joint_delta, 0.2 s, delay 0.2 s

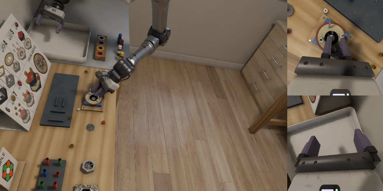R joints -62 -5 12 136 39 -33 124, 145 -257 927, 72 12 -68, 33 -92 19, 94. L joints -31 4 -1 119 27 -54 142, 295 182 854, 55 -36 -76, -54 -84 1, 20. Torso joints 587. Base. Camera 930 567 1657, -68 -18 -71, -47 85 23

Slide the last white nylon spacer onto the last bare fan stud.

L497503500531492475518501 B500500500
